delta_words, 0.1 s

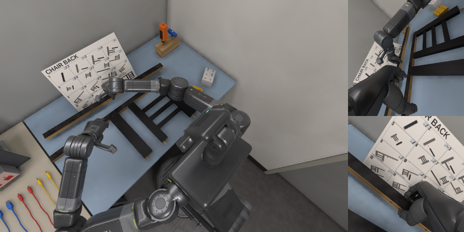R -316 862 528, -1 100 0, -71 -1 70, 23, tips 18 26 124, 21 64 125, 4 66 125, -12 64 121, -28 63 109. L -283 755 248, -19 98 3, -15 0 -99, 75, tips 15 -2 125, 21 -92 126, 4 -91 125, -12 -91 121, -28 -96 106. Base. Camera 930, 6 90 43, 100 -7 0

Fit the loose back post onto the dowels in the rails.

R right 11 up 40 near 5 tipaway 4 ccw 1 tipleft 3 close 15t500542480i499481492m501489495r499494499l501500501 L right 17 up 23 near 3 tipnear 1 tipright 4 close 17t500490500i500510500m500506500r500505500l500512503
